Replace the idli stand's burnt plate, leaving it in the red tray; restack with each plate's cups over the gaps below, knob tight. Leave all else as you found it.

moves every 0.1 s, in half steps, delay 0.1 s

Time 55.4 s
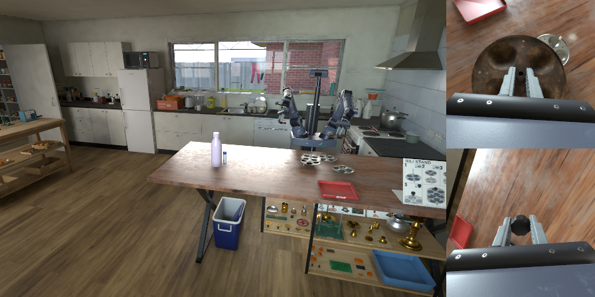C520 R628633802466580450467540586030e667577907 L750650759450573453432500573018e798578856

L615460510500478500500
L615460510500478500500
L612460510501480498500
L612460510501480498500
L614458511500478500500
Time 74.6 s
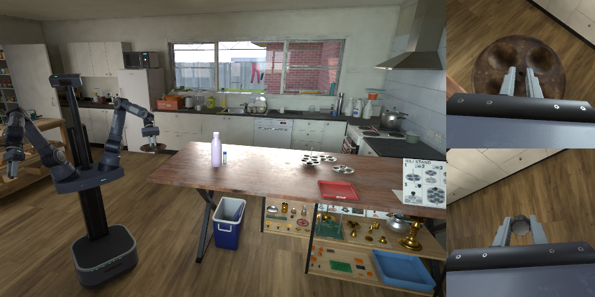C520 R239633518516580442413540531030e184577615 L384631628527573438408500460018e306576711

B538501514
B541502515
B544502516
B546502517
B550502518
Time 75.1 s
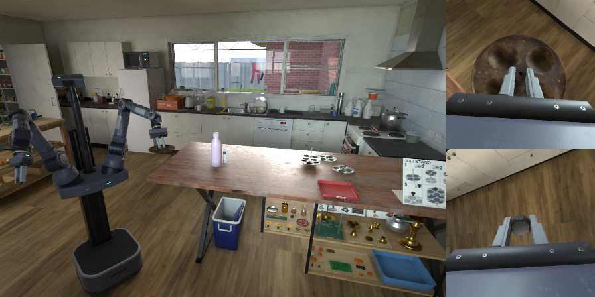C520 R262633503519580443412539526030e202577597 L401631620530573439410500455018e319576699

B552503519
B555503521
B558503522
B559503521
B563503523
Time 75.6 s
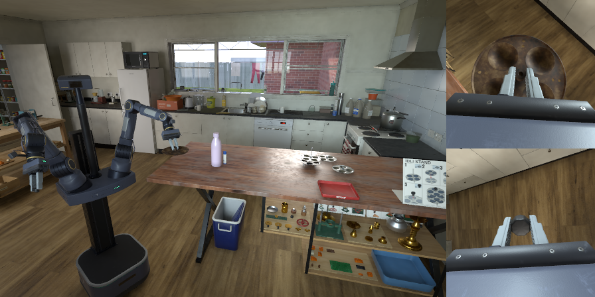C520 R295633485523580444410539519030e228577574 L425631612535573442414500449018e337576685

B565503524
B565503524
B567504524
B570504526
B570504526
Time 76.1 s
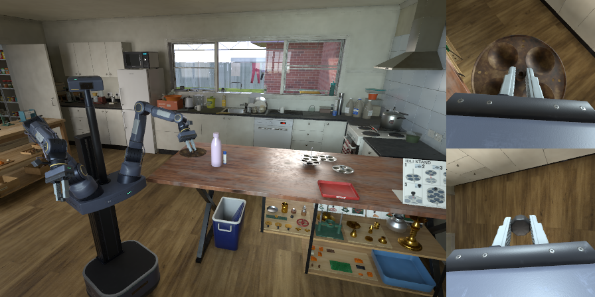C520 R337632466528580446409540511030e263577549 L455630605540573445419500441018e361576669

B573504527
B574504527
B573504527
B576504528
B574504527
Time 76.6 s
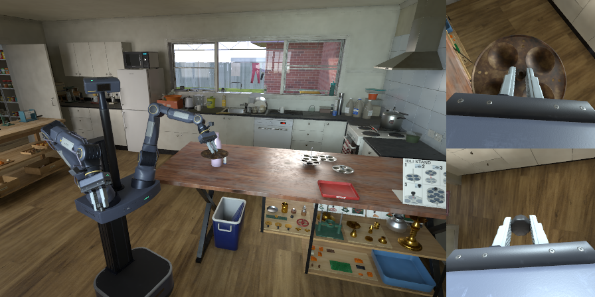C520 R387632449533580450408540502030e304577525 L489631599545573449425500433018e390576654

B577504528
B577504528
B575504528
B575504528
B577504528
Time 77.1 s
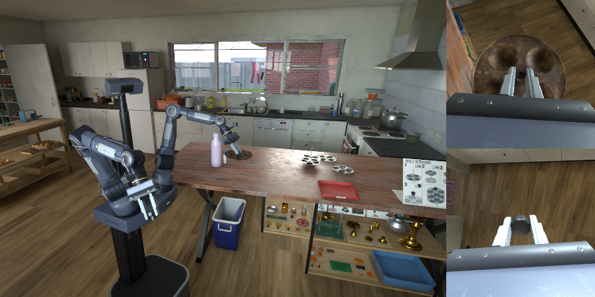C520 R440633437538580454408539492030e349577504 L526631597550574454433500426018e421576641

B576504528
B575504528
B575504528
B574504527
B571504526
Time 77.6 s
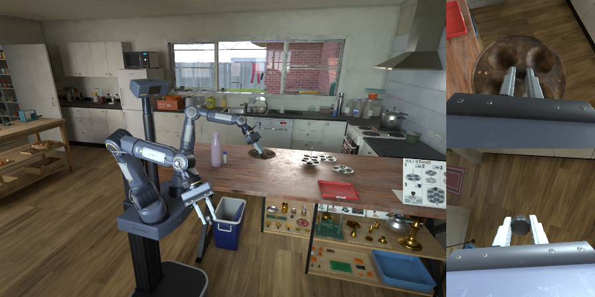C520 R493633431543580458410540483030e396577488 L562631600555573460441500419018e453576632

B570504525
B568504525
B569504525
B567503525
B565503524
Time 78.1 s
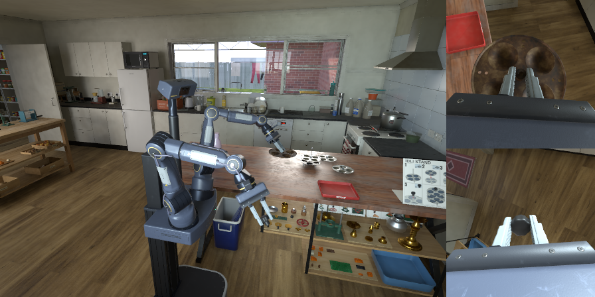C520 R542633431547580462412540474030e441577478 L595631605559573465449500414018e483576627

B563503523
B559503522
B556503521
B554503520
B553502519
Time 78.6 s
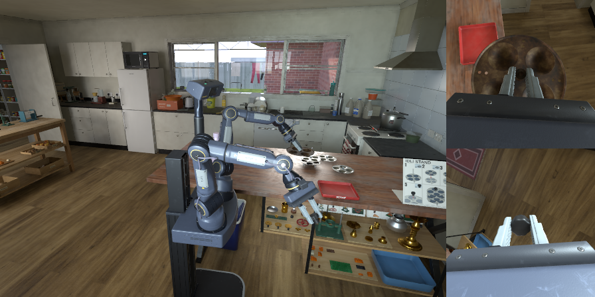C520 R586633434550580466414539466030e481577472 L624631612561573470457500410018e510576624

B550502518
B546502517
B544502516
B539502514
B537502514
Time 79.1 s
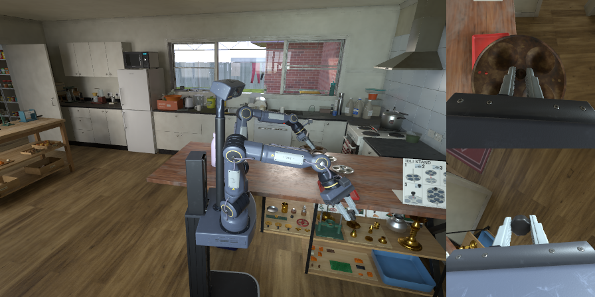C520 R621633440552580470417539461030e513577470 L646631620563573475463500407018e532576624

B534501513
B531501511
B527501510
B523501509
B520501507
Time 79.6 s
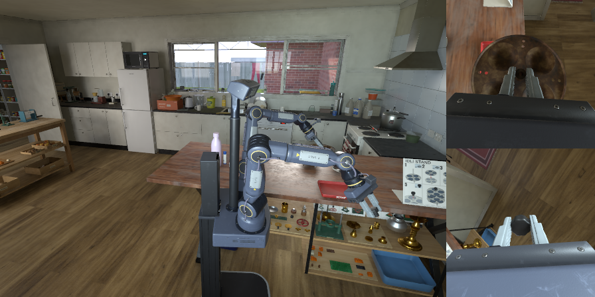C520 R644633445553580472419539457030e534577470 L661631626564573478467500406018e546576625

B517501506
B513500505
B509500503
B505500502
hold
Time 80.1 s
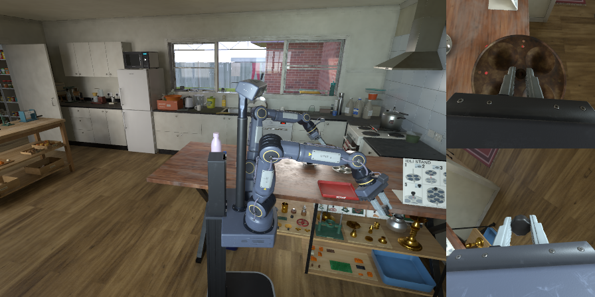C520 R654633447554580473420539455030e544577470 L667631629565573479469500405018e553576625

hold
hold
hold
L506512501
L518528506500498500500
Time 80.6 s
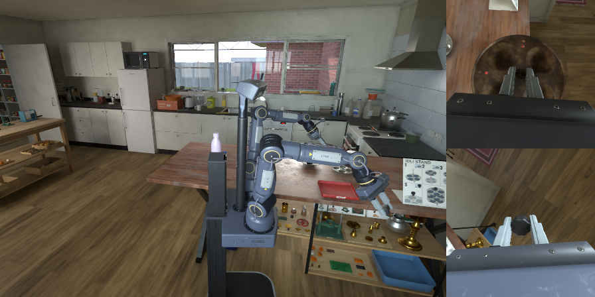C520 R655633447554580473420540455030e545577470 L668631629565573479469500405018e554576625

L534554509500496500500
L548574512500494500500
L561590515500492500500
L563594516501492498500
L563600516501492498500
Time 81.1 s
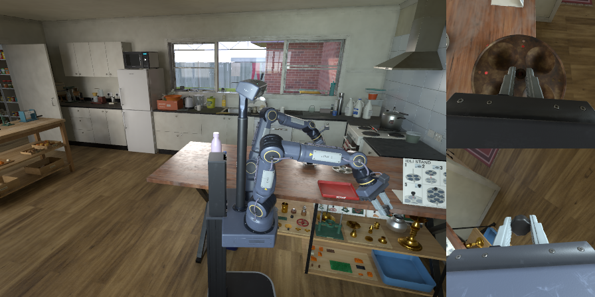C520 R655633447554580474420540455030e545577470 L679647631565574482473499404018e570578620

L558598516501492498500
L552598514500494500500
L546592513500496500500
L541590510
L535586507
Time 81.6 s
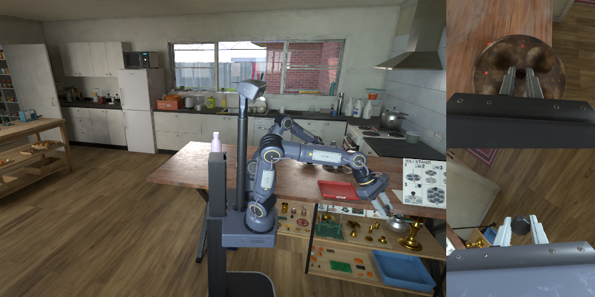C520 R655633447554580474420540455030e545577471 L695674635566574486479500402018e593589621

L531586507499500497500
L526582506
L520562505
L512538503
L504516500
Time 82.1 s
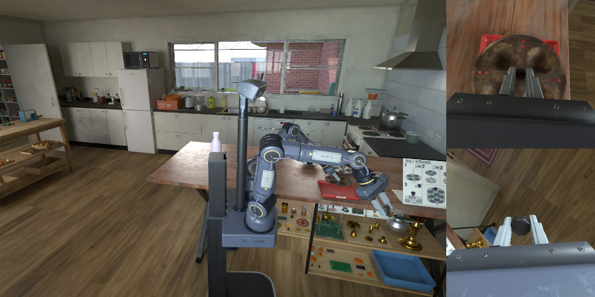C520 R655633448554580473420540455030e545577471 L703697637566573485479500402018e606604628

hold
hold
L498506499
L498518496
L498534496
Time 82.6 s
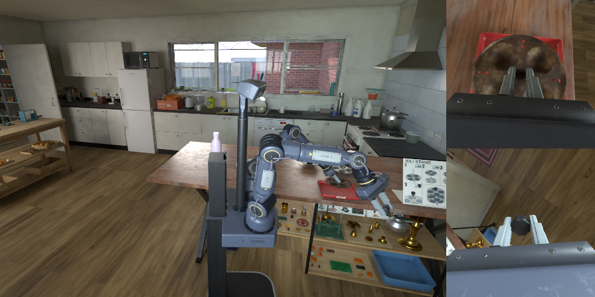C520 R655633447554580473420540455030e545577471 L704701637567573486479500402018e608606629

L498544499
L497540501
L497532501
L498522499
L497518501500500500525
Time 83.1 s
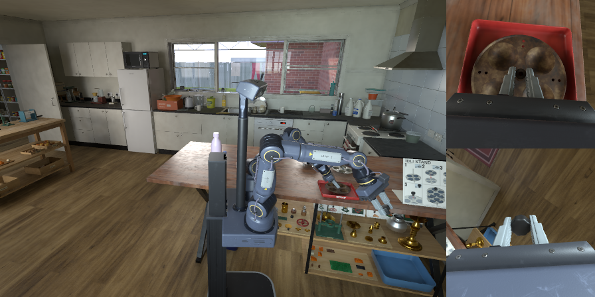C520 R655633448554580473420540455030e545577471 L704711637567573486479500402018e610612633

L498508499
hold
hold
hold
hold
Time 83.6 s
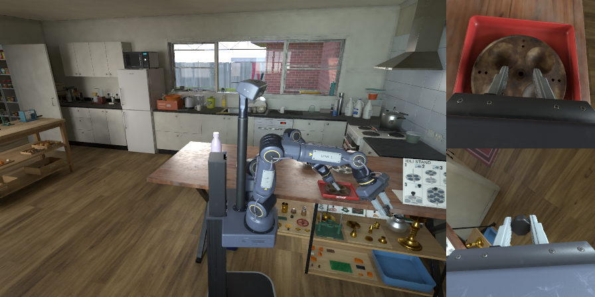C520 R655633447554580473420540455030e545577471 L704713636567573485479500402043e611614635

hold
L495486501
L490468501
L486438501
L479414497500500500506
L471398486502502501500
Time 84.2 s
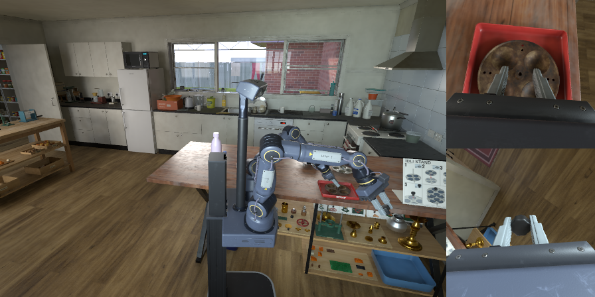C520 R655633448554580473420539455030e545577471 L702704637567573486479500402043e608609633

L464398470502506501500
L461406447501512503500
L459418432501518503500
L458424422502520504500
L455426415501522505500
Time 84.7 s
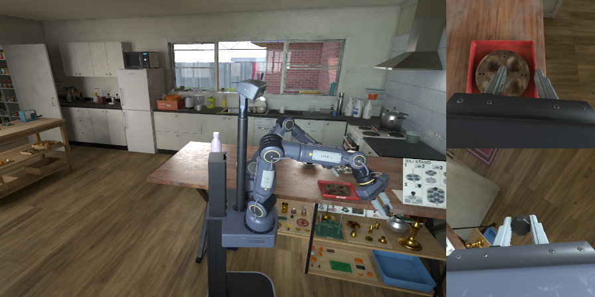C520 R655633447554580473420539455030e545577470 L692679624564574480469501405049e595591622

L456428414501520505500
L456428414502520504500
L456428416502520504500
L455428418501520503500
R497498501 L455426415501522503500
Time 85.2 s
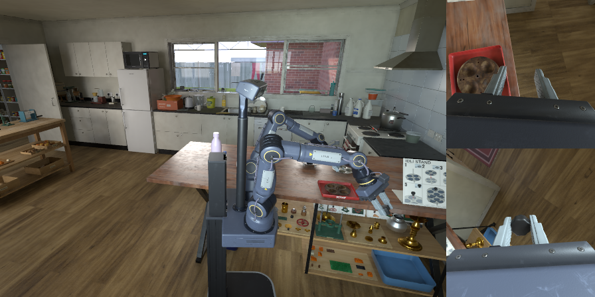C520 R655633447554580473420539455030e545577470 L681659602557577470452501412049e579580613

L455426415502520504500
L456428416502520504500
L455430418501520505500
L459432425500518504500
L463438429501518503500
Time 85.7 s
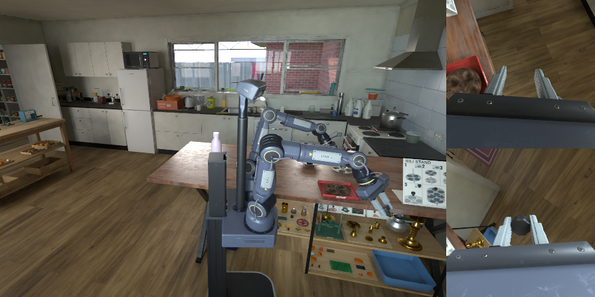C520 R655633447554580473420539455030e545577470 L669640579548579462437500423049e566575611

L472456449502514501500
L482472468
L489486487499504502500
hold
hold
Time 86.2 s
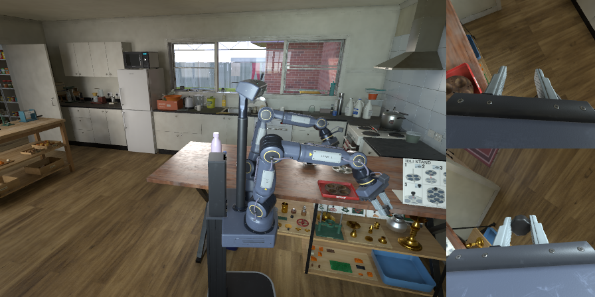C520 R655633447554580474420540455030e545577470 L664631569543580458430500428049e562574611

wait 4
L498500503
hold
L498498503
hold
hold
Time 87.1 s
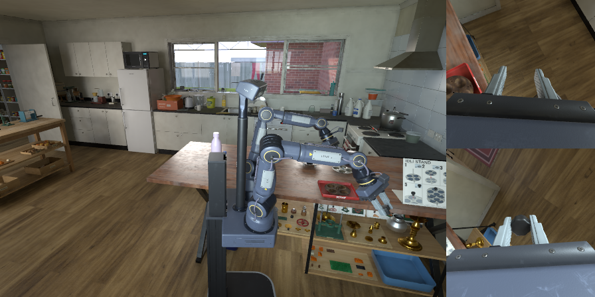C520 R655633447554580474420540455030e545577470 L664631569543580458430500428049e562574611

hold
B497500499
B493500497
B489500496
B485500495
B481499493
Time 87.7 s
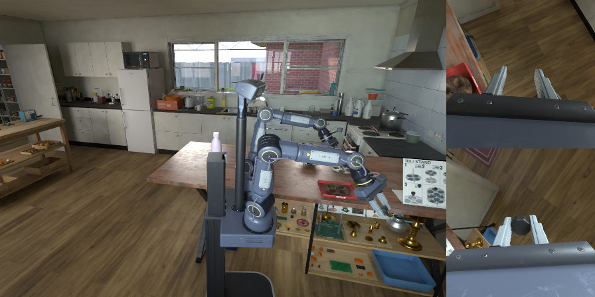C520 R651633446554580473420539456030e542577471 L661631569543580458430500429049e560574611

B478499492
B475500491
B471500489
B467500487
B463499486
